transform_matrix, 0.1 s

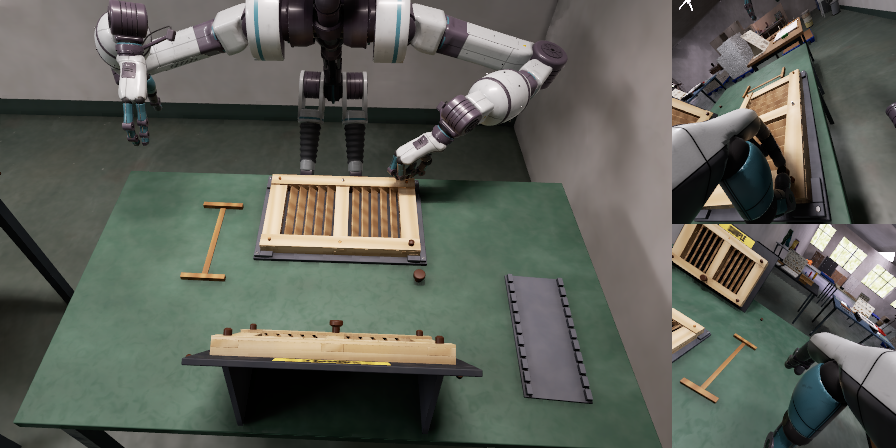R 501 -459 279, 0 0 -100, 100 0 0, 119, tips 21 -14 152, 30 130 154, 6 130 155. L 467 251 63, 1 -3 -100, -35 94 -4, 2, tips 24 -41 133, 27 -72 135, 9 -55 79. Base. Camera 1493 80 1055, -64 -3 -76, -4 100 0
right matrix: 0.001 1.000 0.002 0.501 1.000 -0.001 -0.004 -0.459 -0.004 0.002 -1.000 0.279; gripper: 0.119; thumb: 0.021 -0.014 0.152; index: 0.030 0.130 0.154; middle: 0.006 0.130 0.155
left matrix: -0.937 -0.350 0.012 0.467 -0.350 0.936 -0.034 0.251 0.001 -0.036 -0.999 0.063; gripper: 0.002; thumb: 0.024 -0.041 0.133; index: 0.027 -0.072 0.135; middle: 0.009 -0.055 0.079
base: 0.000 0.000 0.000

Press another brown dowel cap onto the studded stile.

right matrix: 0.001 1.000 0.002 0.502 1.000 -0.001 -0.004 -0.459 -0.004 0.002 -1.000 0.279; thumb: 0.021 -0.013 0.152
left matrix: -0.937 -0.350 0.012 0.467 -0.351 0.936 -0.034 0.252 0.001 -0.036 -0.999 0.058; gripper: 0.000; thumb: 0.025 -0.047 0.131; index: 0.028 -0.065 0.132
